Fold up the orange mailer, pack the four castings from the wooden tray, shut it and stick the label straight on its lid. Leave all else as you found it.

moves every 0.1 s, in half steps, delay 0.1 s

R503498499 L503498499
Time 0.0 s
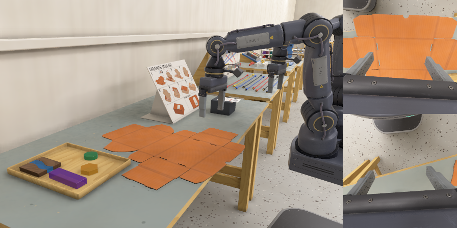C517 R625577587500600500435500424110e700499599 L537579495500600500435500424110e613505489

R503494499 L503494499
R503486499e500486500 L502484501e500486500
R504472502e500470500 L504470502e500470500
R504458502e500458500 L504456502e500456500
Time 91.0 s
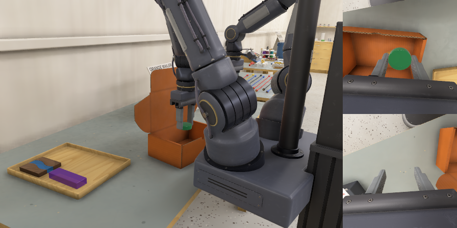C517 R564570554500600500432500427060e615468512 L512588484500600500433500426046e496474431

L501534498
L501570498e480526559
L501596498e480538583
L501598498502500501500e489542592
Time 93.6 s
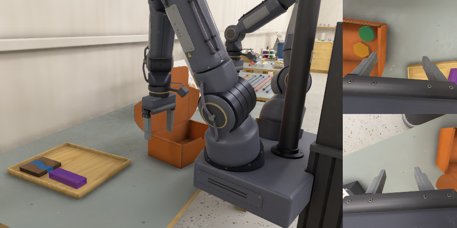C517 R564570554500600500432500427060e615468512 L485589462501600500437501423108e496473410

L375504437499492502500
L370504457499492502500
L365504472499492502500
L365506490499492502500e439534511
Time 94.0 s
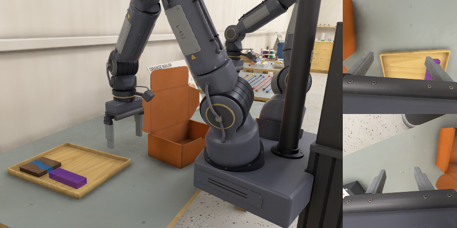C517 R564570554500600500432500427060e615468512 L459590452500600500441501419110e491476407

L365506504499492502500
L366506515499492502500
L364504523499492502500
L363504527502492501500
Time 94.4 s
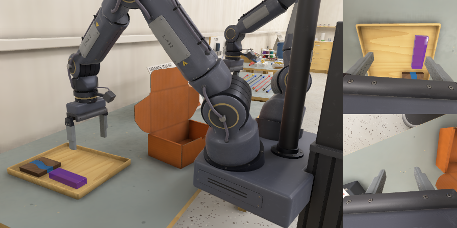C517 R564570554500600500432500427060e615468512 L435591453501600500445500416110e480482410

L364506528502492501500
L374506526501492503500
L386504525499492502500
L408502520499494502500
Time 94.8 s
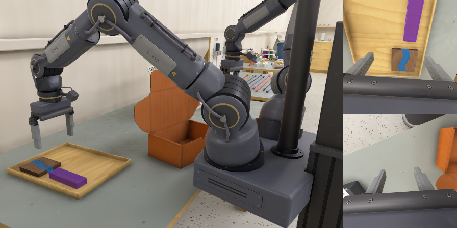C517 R564570554500600500432500427060e615468512 L407593458500600500450500413110e466496418

L438502514
L468500507501498503500
hold
L500498500
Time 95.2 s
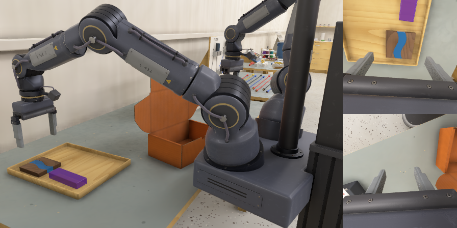C517 R564570554500600500432500427060e616468512 L396593461500600500452500412110e459507423

hold
hold
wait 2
L503496499
L504496502
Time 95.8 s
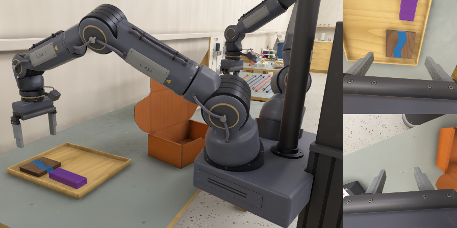C517 R564570554500600500432500427060e616468512 L396593461500600500452500412110e459507424

hold
hold
hold
L501528498500500500492
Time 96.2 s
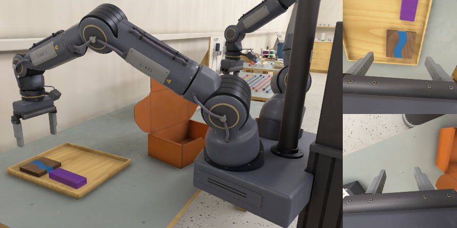C517 R564570554500600500432500427060e616468512 L396593461500600500452500412110e460507424

L501558498
L504576497
L503568499
L503560499
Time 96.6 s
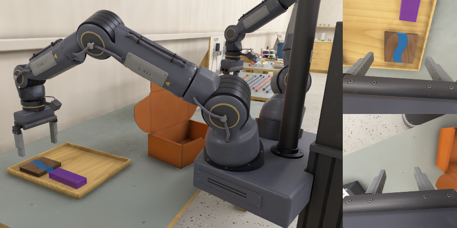C517 R564570554500600500432500427060e615468512 L396602461500600500452500412108e457511425

L501550498
L503544499
L502538501
L502524501
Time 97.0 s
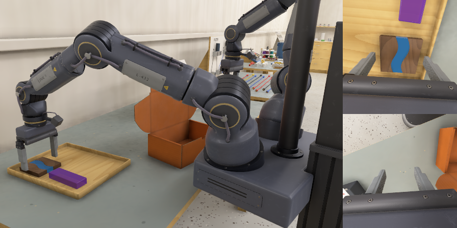C517 R564570554500600500432500427060e616468512 L396614461500600500452500412102e455517426

hold
hold
L503496499500500500460
L503498499500500500460
L503498499500500500460
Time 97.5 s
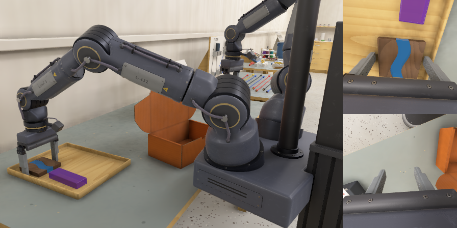C517 R564570554500600500432500427060e616468512 L396617461500600500452500412102e454519426

hold
hold
L500498500500500500460
L500498500500500500490
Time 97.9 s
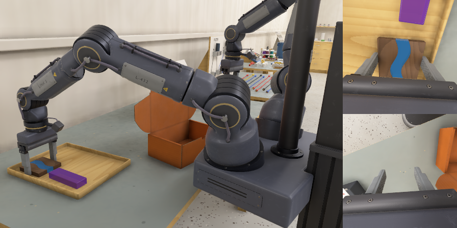C517 R564570554500600500432500427060e616468512 L396617461500600500452500412087e454519426

L503498499500500500490
L503498499500500500490
hold
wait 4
L503470499
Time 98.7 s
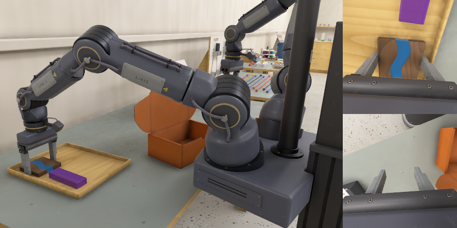C517 R564570554500600500432500427060e616468512 L396617461500600500452500412087e454519426

L503438499e511470487
L503402499
L512386497500504500500
L544386497500516500500
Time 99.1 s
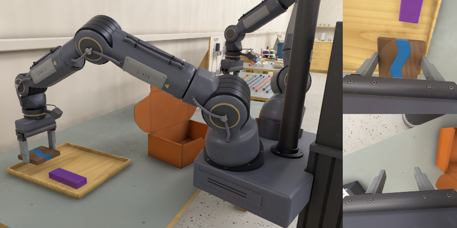C517 R564570554500600500432500427060e616468512 L396604461500600500452500412087e456513424

L582406495500528500500
L615444491500540500500
L632476488500548500500
L637498488499548497500
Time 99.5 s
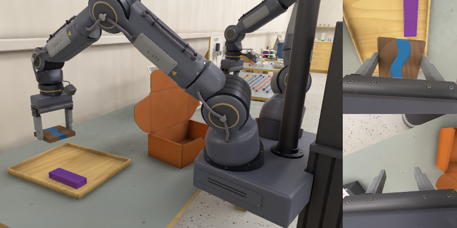C517 R564570554500600500432500427060e615468512 L413588459499600500434500425087e467495417

L640500490499550497500
L639498489500550500500
L643498489500550500500
L640498490501548498500
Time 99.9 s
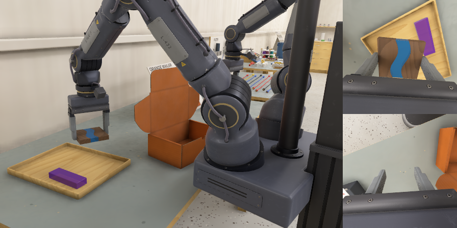C517 R564570554500600500432500427060e615468512 L442588458499600500412499452087e480483410

L639500494501550498500
L639500503500550500500
L639498516500552500500
L635498534498552499500
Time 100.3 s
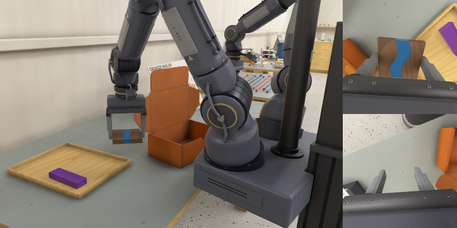C517 R564570554500600500432500427060e615468512 L470588457499600500401499485087e491475406

L629498551499552497500e494502526
L620500569499550497500
L609498582501546498500
L595498597501544498500
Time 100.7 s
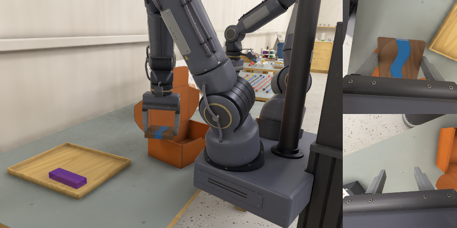C517 R564570554500600500432500427060e615468512 L495588469500600499402500521087e492475411

L590498608501542498500
L580500614501538498500
L575498616502536501500
L570498612502534501500
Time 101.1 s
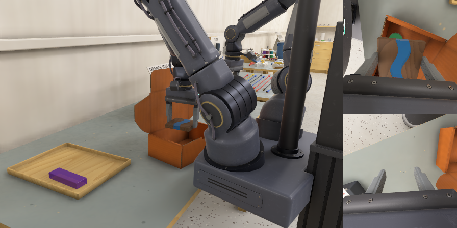C517 R564570554500600500432500427060e615468512 L514588494500600499414500551087e486482438

L564498602502532501500
L548500579501526498500
L535498557501518498500
L517498528503510499500
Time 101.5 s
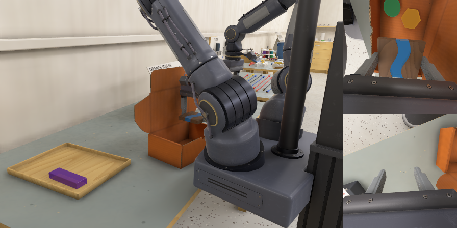C517 R564570554500600500432500427060e615468512 L524588511500600499425501566087e489488455

L507498508
hold
hold
hold
hold
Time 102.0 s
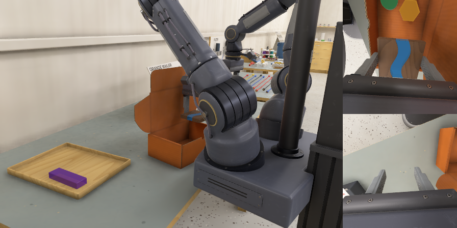C517 R564570554500600500432500427060e615468512 L525588513500600500426500567087e489488456

L499498497
L497498496
hold
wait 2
L501534498e493518519
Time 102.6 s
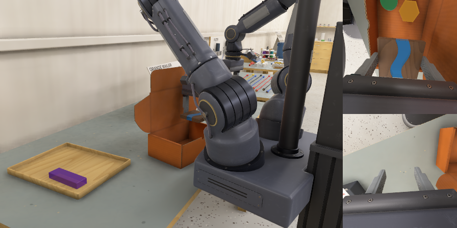C517 R564570554500600500432500427060e615468512 L525588512500600500426500567087e489488456

L501570498e492534539
L502596496e494546553
L501598498
L502586496
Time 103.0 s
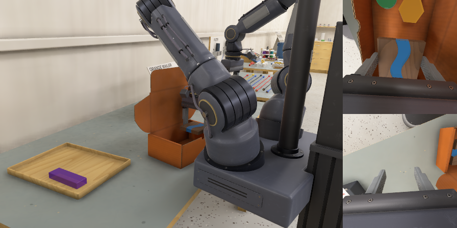C517 R564570554500600500432500427060e615468512 L525603512500600500426500567087e488494462

L501566498
L501546498
L499538497500500500510
L499522497500500500509
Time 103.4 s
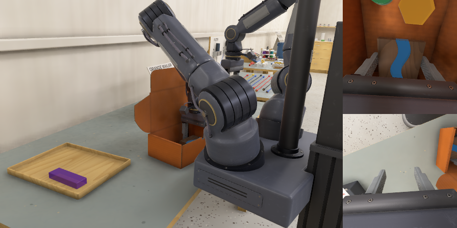C517 R564570554500600500432500427060e615468512 L525617512500600500426500567087e489502471

hold
L501500498
hold
hold
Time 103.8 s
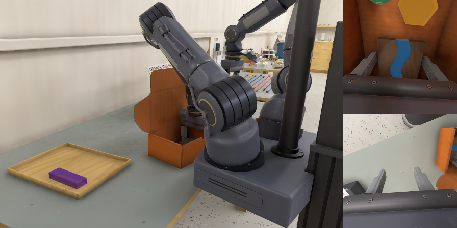C517 R564570554500600500432500427060e615468512 L525618512500600500426500567096e489503472

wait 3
L499464497
L499426497
L499390497
L497376492500496500488
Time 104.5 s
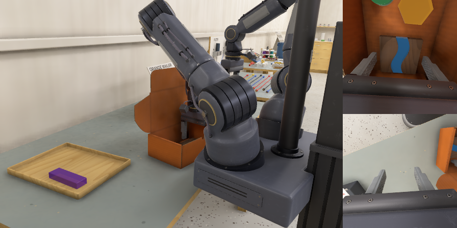C517 R564570554500600500432500427060e615468512 L525611512500600500426500567096e489499468

L481380466500484500500e493438410
L461396434500470500500e490436387
L442422405500456500500e495438369
L431444389498446499500e505444360
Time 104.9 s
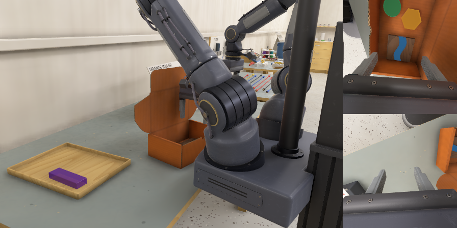C517 R565570554500600500432500427060e615468512 L521588506500600501419500559085e487486450

L422462385498442499500e516454361
L414472388497440501500
L401482397497440501500
L391494407500440500500
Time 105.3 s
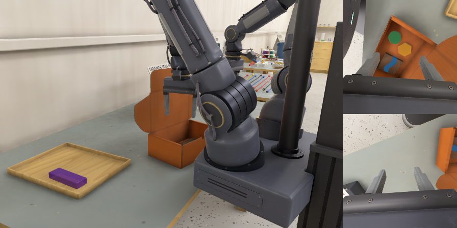C517 R564570554500600500432500427060e615468512 L506579484500600501403500524084e491475422

L383508421500442500500
L379518428500444500500
L375524437497446501500
L370528442499446502500
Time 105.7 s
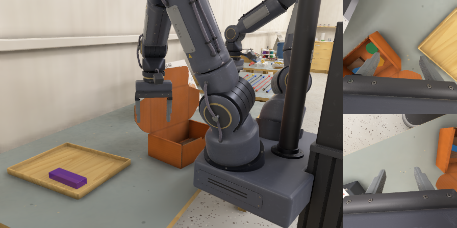C517 R564570554500600500432500427060e615468512 L483580468501600501401501484084e496473407

L373528445499446502500
L373528445499446502500
L375528446499448502500
L373530445499448502500
